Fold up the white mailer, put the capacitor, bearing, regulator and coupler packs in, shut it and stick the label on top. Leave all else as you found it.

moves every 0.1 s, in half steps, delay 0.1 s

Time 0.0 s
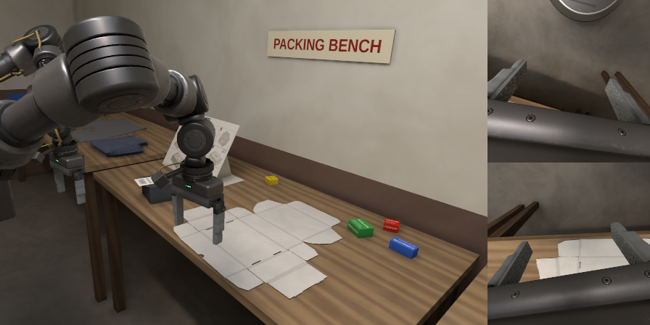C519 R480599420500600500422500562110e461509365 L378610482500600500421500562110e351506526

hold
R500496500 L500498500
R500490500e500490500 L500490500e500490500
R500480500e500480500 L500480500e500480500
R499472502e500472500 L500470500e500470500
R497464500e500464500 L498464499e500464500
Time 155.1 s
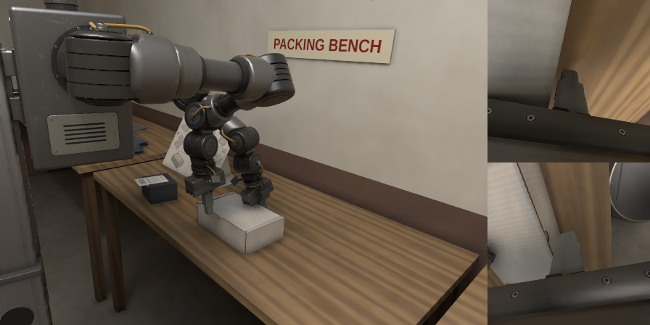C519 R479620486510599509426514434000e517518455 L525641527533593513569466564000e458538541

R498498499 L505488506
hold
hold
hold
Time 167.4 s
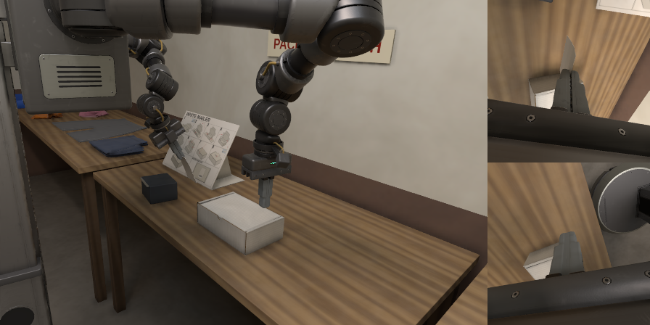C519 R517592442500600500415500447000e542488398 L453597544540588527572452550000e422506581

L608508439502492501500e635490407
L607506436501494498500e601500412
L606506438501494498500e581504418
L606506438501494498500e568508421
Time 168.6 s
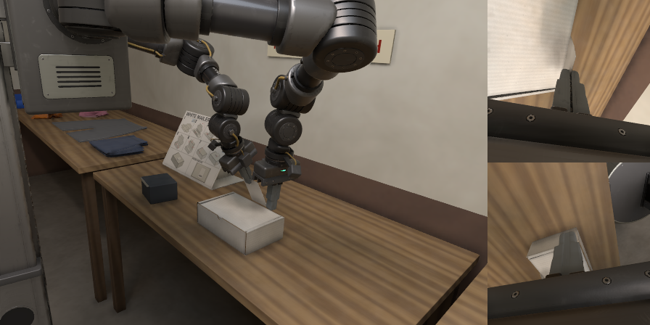C519 R524600456493599510418500443000e541494400 L509604509537587533565450557000e462509534

R545554598521488512500e486548550 L470548477
R540554599520490510500 L469546478
R531550597518490509500 L472546478
R506542593514492508500 L475544480
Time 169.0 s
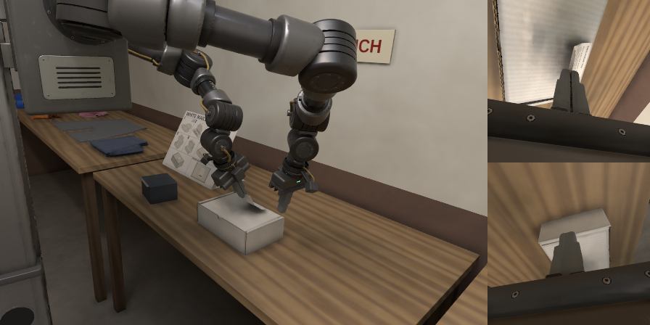C519 R532611476483596522423501436000e538504410 L504614504537587533565450558000e461518530

R475534592509496505500 L479542481
R445526591506498502500 L483534487
R430522590 L489524491
R432524579 L494512498
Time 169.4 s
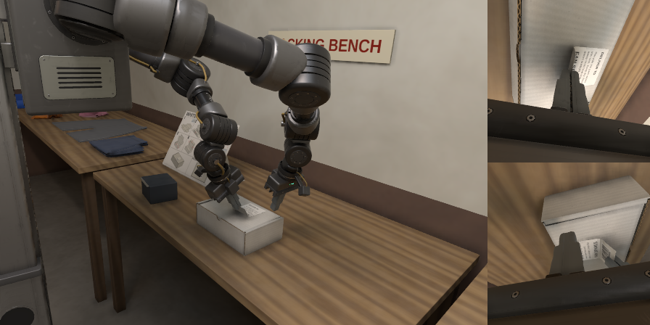C519 R524619497478594527425502434000e529515429 L500622500538587533565450558000e459525526

R446526560e459524559 L497504498
R463528537
R481524521
R491520508
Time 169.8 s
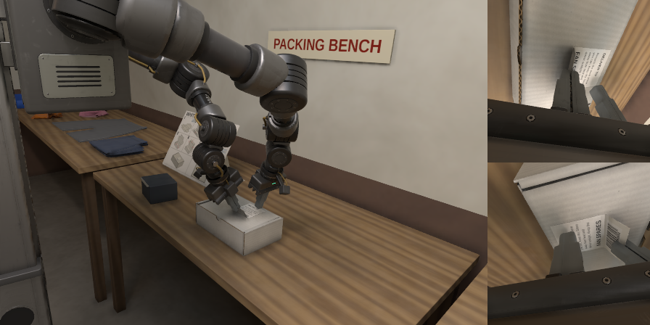C519 R516623506479594527425502434000e523519437 L500623500538586533565450557000e459525526

R498516503
R499514502
R500512500
R500506500
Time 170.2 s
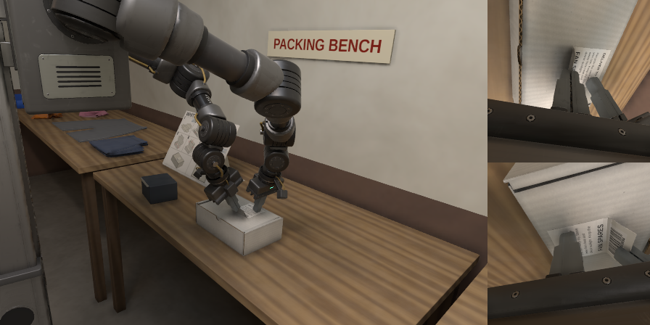C519 R515627506479594527425502434000e520522439 L500623500538586533565450557000e459526526

hold
hold
L498502499499500502522
hold
hold
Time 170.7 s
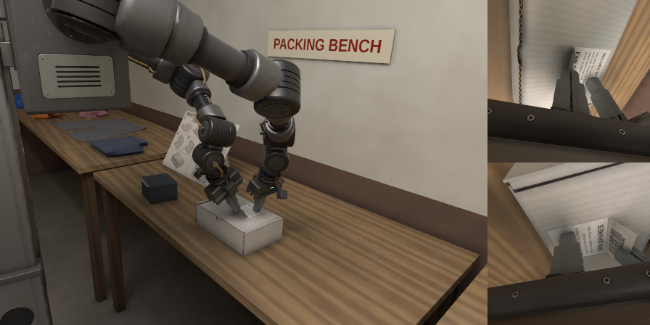C519 R515627506479594527425502434000e520522439 L499623500538586533565450557001e459526526

hold
hold
hold
L500498503
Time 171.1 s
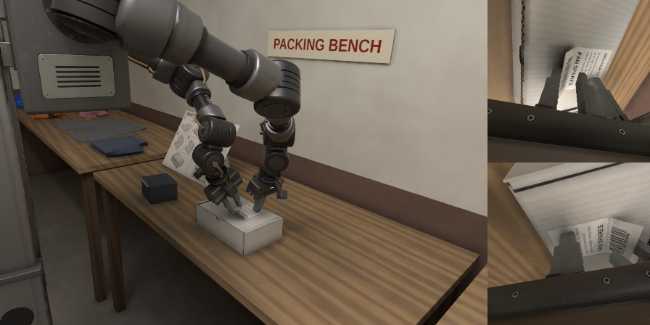C519 R515627506479594527425502434000e520522439 L499623500537587533565450557022e459526526

L498492499
L495484496
L487470490
L484462488499500502500
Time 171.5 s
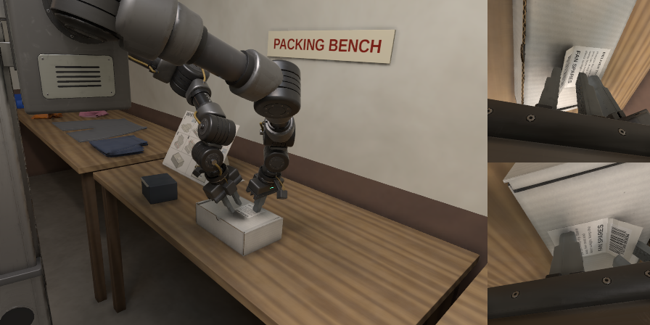C519 R515627506479594527425502434000e520522439 L498619499537587533565450558022e459524526

L486464492492500504500
L492476504481500508500
R500498500 L497492518471502515500
R501490498 L503504525464504517500
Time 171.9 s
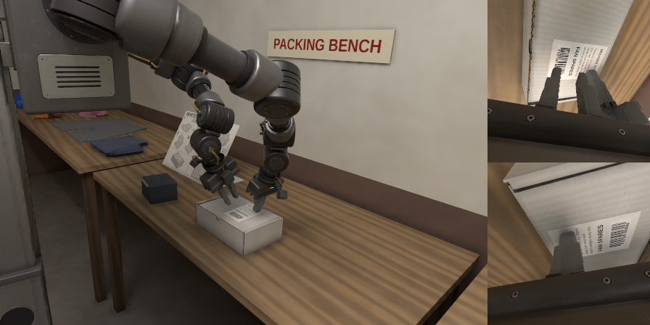C519 R515627506479594527425502434000e520522439 L496614499532592522568461562022e458520535

R508472493 L508510529458504518500
R516458479498500499500 L508516526459504517500
R532458452494500495500 L507532518465504516500
R547462430489500491500 L504546511473504512500
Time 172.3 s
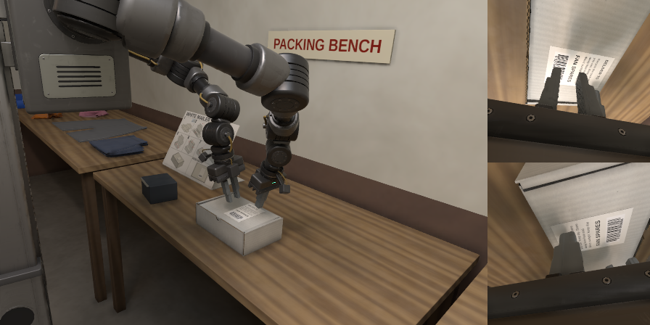C519 R519620502481595525425502434000e526516434 L497618504521598496573487568022e450520550

R559464414486500489500e541448451 L505546506481504508500
R563464409487500487500e540446448 L505538506488502506500
R559468411487500487500e534450453 L500528503
R550472422487500490500 L499518502
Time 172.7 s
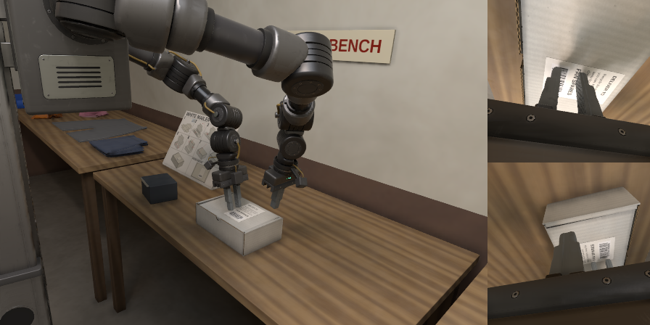C519 R530614487488598518425503434000e532508427 L498626505516598486574497567022e447525550

R534478446491500493500 L498512499500500500500
R522486469494500495500 L500510500
R509496485
L500506500
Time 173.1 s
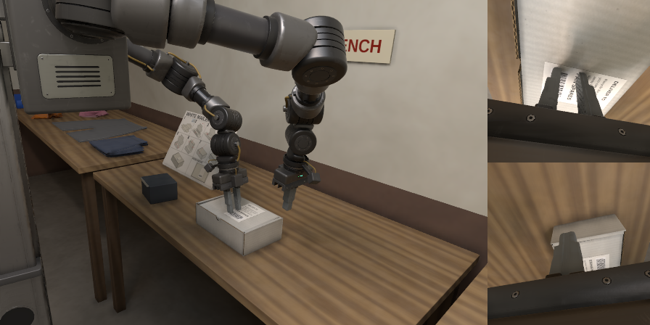C519 R536609476493599512425503434000e536502420 L498627505516598486574497567022e447526549

L500500500
L500492500
L500484500
L498482499
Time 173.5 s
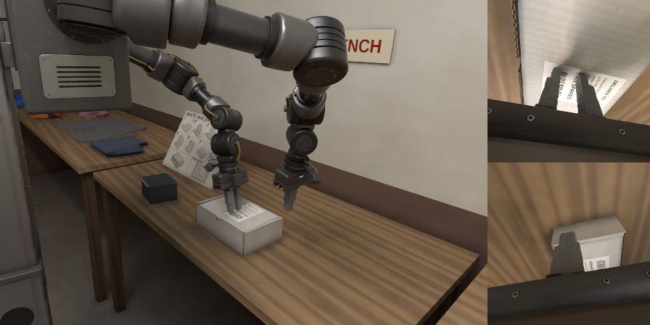C519 R537610476493599512425502434000e536502420 L498626505516598486574497567022e447526549

L497488500
hold
hold
hold
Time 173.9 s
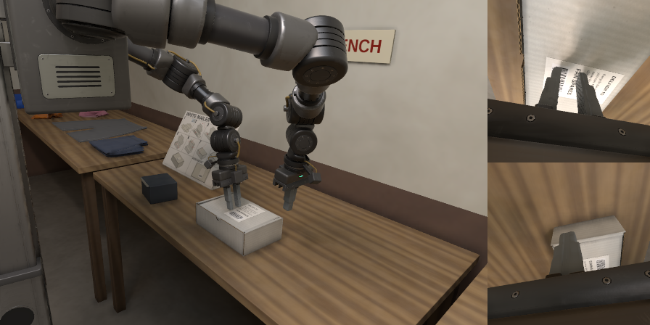C519 R536610476493599512425502434000e536502420 L498624506516598486574497567022e447524550

R500498500500500500540 L498490503502500501540
R500498497500500500540 L491476508503500502540e504476511
R499496492500500500540 L480462525505500504540
R499494489498500499540 L466454544504500505540
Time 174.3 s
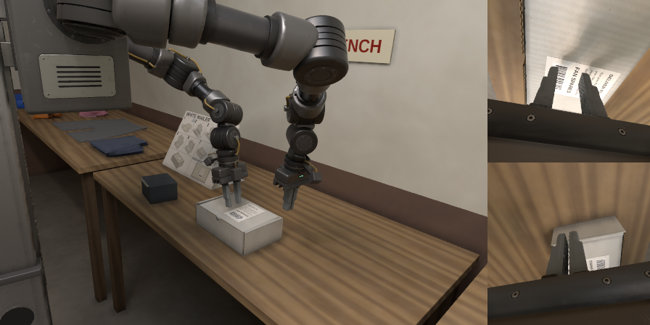C519 R536609476493599512425502434019e536502419 L496620508515598488574497567045e447521553

R498492486498500499540 L453456567504500505500
R499492484498500499537 L441462586505500504500
R499492482497500498500 L434468595505500504500e445460574
R499490482 L435468591504500505500
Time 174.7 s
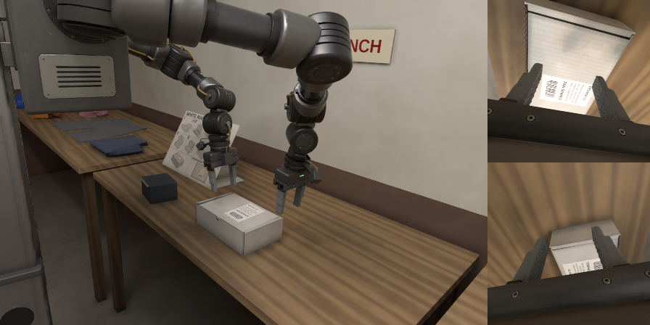C519 R536608473494599511425502434070e537500417 L485612524512599491574497567070e438513567

R498490483 L441470583504500505500
R500492487498500499500 L449474572
R499496492 L464482553503500502500
R499498494 L479488534
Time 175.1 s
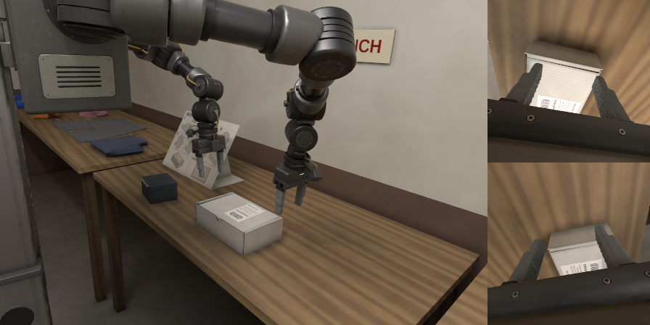C519 R536606470495599510425502434070e538499415 L475607537510599493574497567070e429508576

L491496515
L496500505
hold
hold
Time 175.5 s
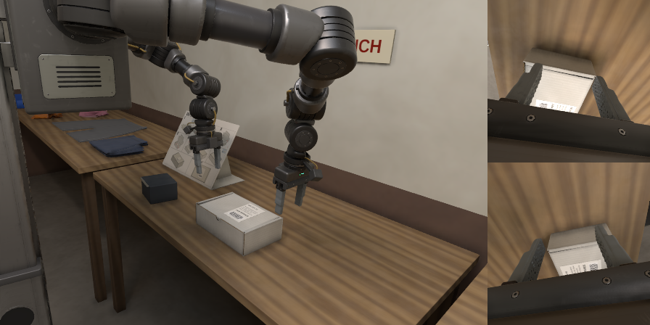C519 R536606469495599509425502434070e538498414 L473606540510599494574497567070e426506579

hold
hold
hold
hold
L498500499
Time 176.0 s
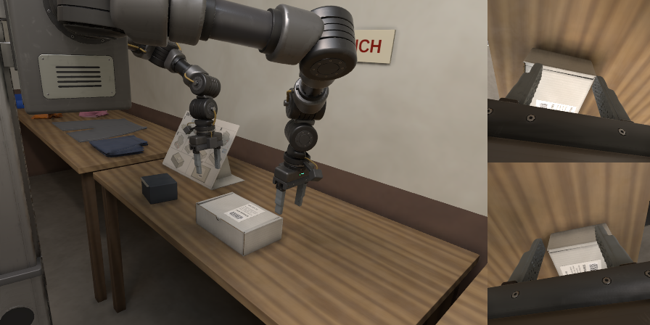C519 R536606469495599509425502434070e538498415 L473606540509599494574497567070e426506579

hold
hold
hold
hold
hold
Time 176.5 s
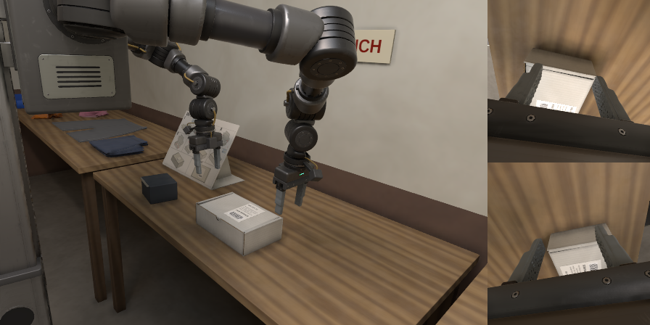C519 R536606469495599509425502434070e538498415 L473606540509599494574497567070e425506579

hold
hold
hold
hold
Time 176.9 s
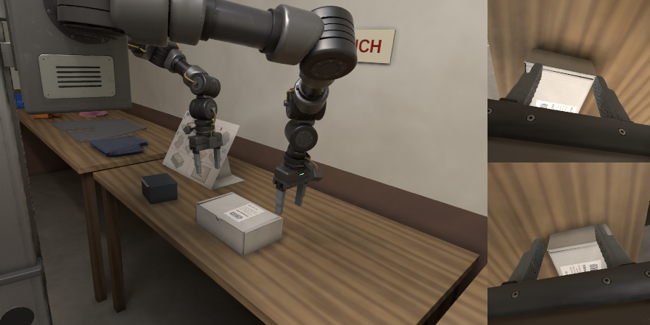C519 R536606469495599509425502434070e538498415 L473606540509599494574497567070e425506579

done
